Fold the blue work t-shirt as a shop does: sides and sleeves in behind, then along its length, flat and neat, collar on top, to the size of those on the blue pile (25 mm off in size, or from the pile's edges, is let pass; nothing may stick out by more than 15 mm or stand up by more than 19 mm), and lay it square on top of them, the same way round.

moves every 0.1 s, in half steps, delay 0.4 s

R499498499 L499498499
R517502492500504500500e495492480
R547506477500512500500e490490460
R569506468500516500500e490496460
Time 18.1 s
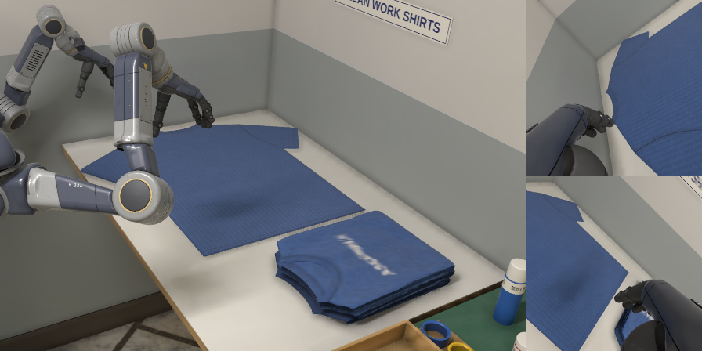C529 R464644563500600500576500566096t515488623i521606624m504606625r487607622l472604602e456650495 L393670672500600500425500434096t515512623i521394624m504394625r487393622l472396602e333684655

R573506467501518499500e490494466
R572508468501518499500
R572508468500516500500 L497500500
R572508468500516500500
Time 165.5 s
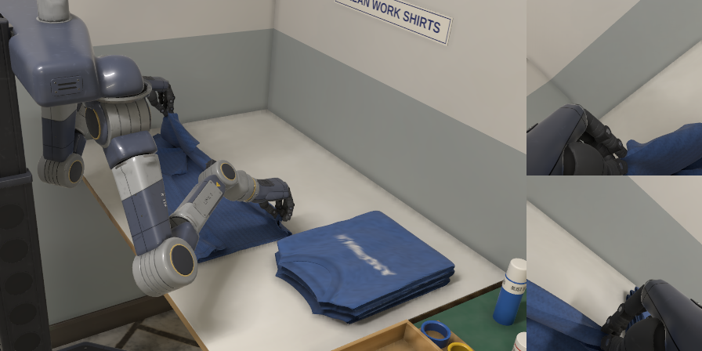C529 R523708583533592521577461550000t516540625i522552626m509552626r487547622l472549609e468679483 L440688682534592520421539453000t516460625i523447626m504450627r487453621l472452609e382701609

R490508495503500494500e483498491 L476536487
R489510494503500494500e490496490 L481534488503500497500
R490510495503500494500e496494490 L480534491502500496500
R492508494e497494491 L482534492502498496500
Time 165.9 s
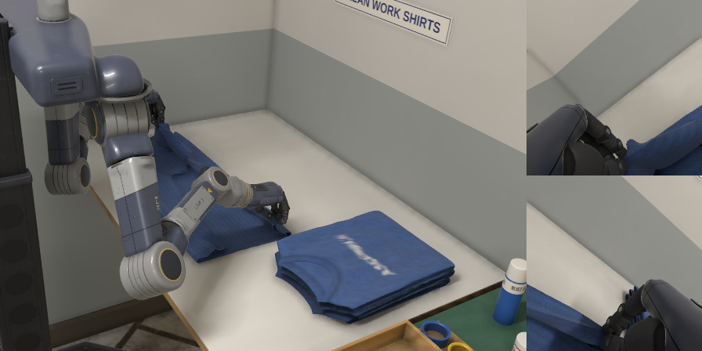C529 R521710582536590523576457549000t516540625i522552626m509552626r487547622l472549609e463680481 L434695678537590523423543453000t516460625i523447626m504450627r487453621l472452609e392696591

R492508494503500497500e496492493 L485532492502498496500
R492508497503500497500e497494494 L487530493503498497500
R492506497502500496500e500494494 L489530494503500497500
R494506497502500496500e502494496 L490526495502500496500
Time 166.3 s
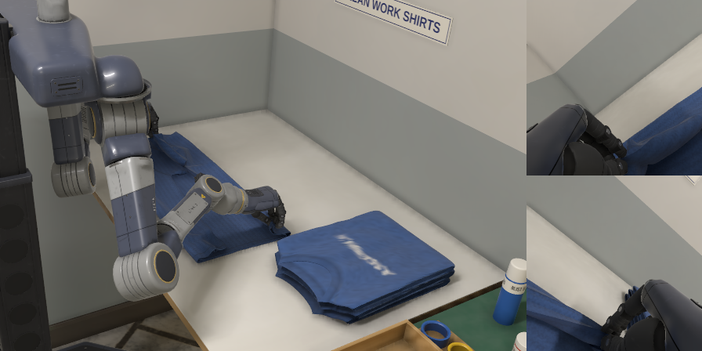C529 R519712581539588525574453548000t516540625i522552626m509552626r487547622l472549609e460679479 L430703676540588525425547453000t516460625i523447626m504450627r487453621l472452609e398691583

R496504498e500496497 L493516498
Re501500499
hold
L499498499
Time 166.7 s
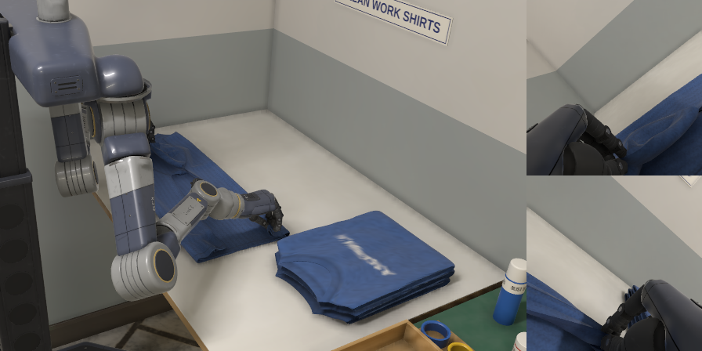C529 R518714580542587527573451547000t516540625i522552626m509552626r487547622l472549609e459678477 L428710675542587527427550454000t516460625i523447626m504450627r487453621l472452609e401688579

hold
R499500499 L497502500499500501500
R499502499499500501500e517490498 L497506500498500504500
R496504498497500506500e528484498 L497508500498500504500
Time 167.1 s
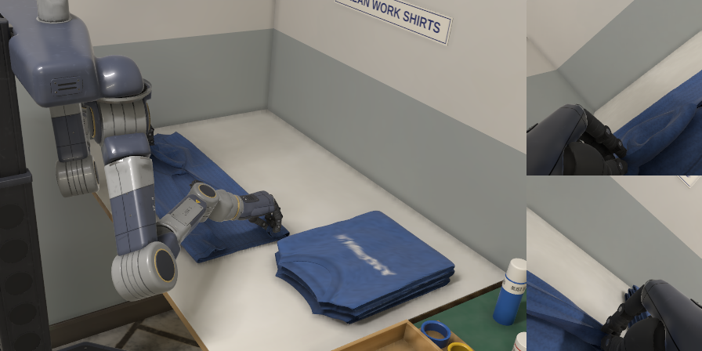C529 R518714580542587527573450547000t516540625i522552626m509552626r487547622l472549609e460678477 L427711675542587527427550453000t516460625i523447626m504450627r487453621l472452609e402688578

R496506498497500506500e528484498 L497508500498500504500
R496506498497500506500e523488501 L497510500497500506500
R496506498496500504500 L497512500494500505500
R497504500496500504500 L497510500496500504500
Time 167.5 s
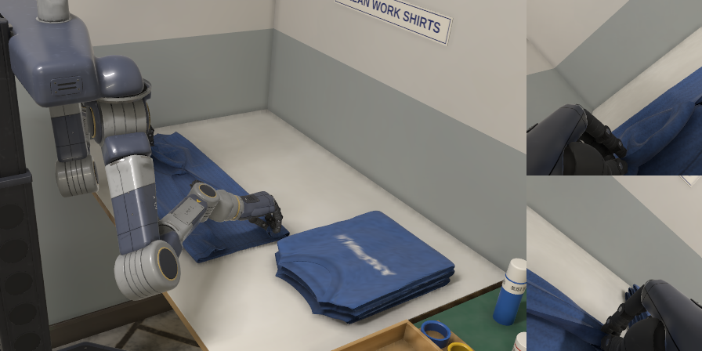C529 R518715580541587526573451548000t516540625i522552626m509552626r487547622l472549609e461677477 L427712674541588526426548453000t516460625i523447626m504450627r487453621l472452609e402688578

R497504500497500506500 L499508501498500504500
L499504501
hold
hold
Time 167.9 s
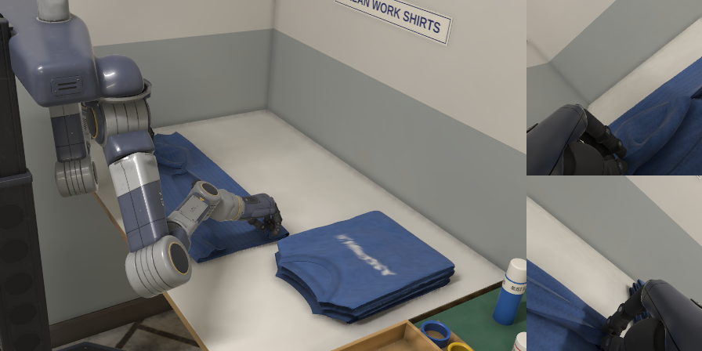C529 R517717580537590524575456549000t516540625i522552626m509552626r487547622l472549609e466674477 L427714674537590523424544451000t516460625i523447626m504450627r487453621l472452609e401688579

hold
hold
R499500499 L497500500
L496500501
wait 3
Rt504533483i497482492m496491495r500504500l499503501 Lt504467483i497518492m500509494r500496501l499496501
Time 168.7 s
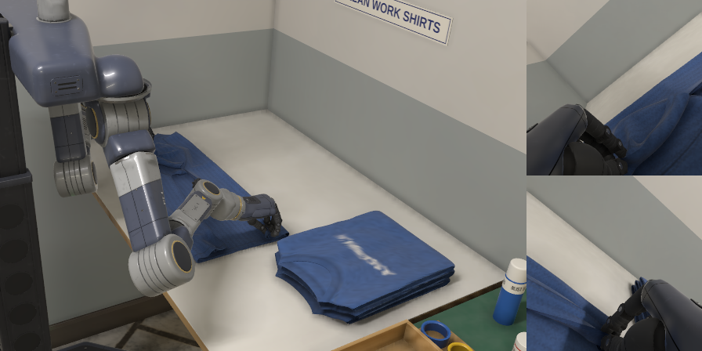C529 R517717580535591523576458549000t516540625i522552626m509552626r487547622l472549609e467674477 L427715675536590523424543451000t516460625i523447626m504450627r487453621l472452609e401689579

Rt501510494i499502499m496503498r499514502l498511501 Lt501490495i498501498m499494498r499485502l498486501
Rt500487500i499516500m497517501r500522501l499522501 Lt500513499i500486500m500481499r500478501l499478501
Rt499480500i500520499m499517500r500521499l501523500 Lt501520500i503483500m500479499r500479499l501479499
Rt500476501i499520498m499517500r501514499l502515499 Lt500524500i501482498m502482499r501487499
Rt500488500i499510499r501507499l502507499 Lt500513500i500491499m501492500r501493499l502493499
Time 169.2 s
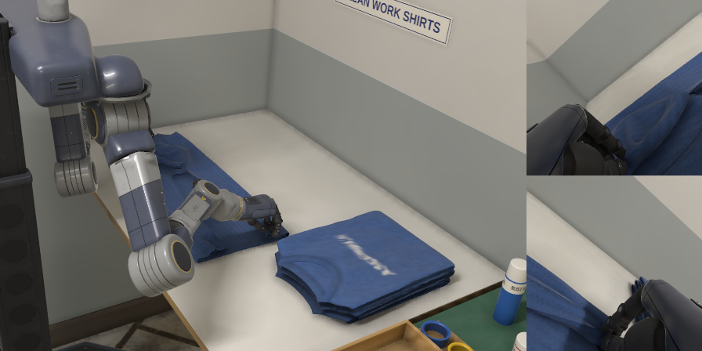C529 R517717579535591523576458549000t516540625i523552626m506552626r487548622l471550610e467674477 L427715675536590523424543451000t514460625i519446626m503450626r487451622l472450610e401689579

Rt500497500i499503500m500504500 Lt500503500m501498500
Ri500499501 Li500501500r500499500
R497498500499500501500 L499500499499500501500i500501500
R497498500497500503500 L497500500497500503500
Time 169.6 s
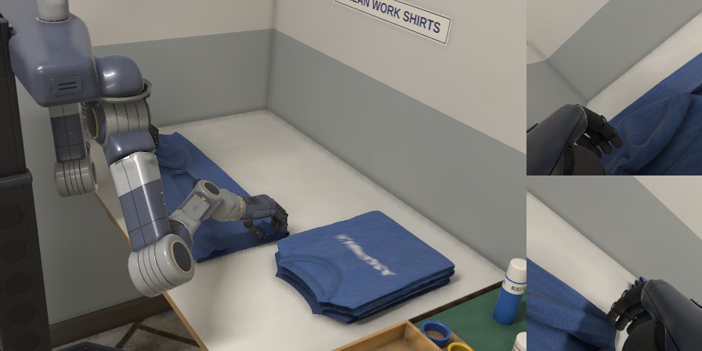C529 R517717579535591523576458549035t515521624i522572625m504571625r487571622l472574610e467674477 L427715675536590523424543451036t515479624i521428625m504428625r487429622l472427609e401689579

R499498501497500506500 L499498501496500507500
R499496501496500507500 L497498500494500508500
R497496500493500513500 L499496499493500513500
R497494497488502517500 L499496499490500515500
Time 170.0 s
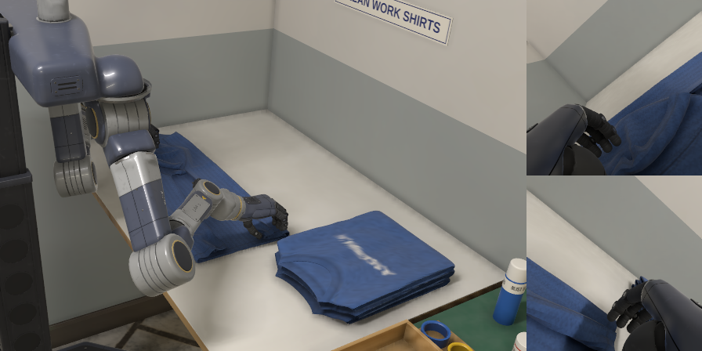C529 R517717579535591522576459550037t515521624i521573625m504573625r488573622l472575609e468673477 L427715674535591523423542451037t515479624i521427625m504427625r488427622l473425609e401689579

R497494500488500519500 L497496500488500519500
R497494500488500519500 L497496500488500519500
R497496500487500518500 L496494501488500519500
R497496500487500518500 L494496500488500519500
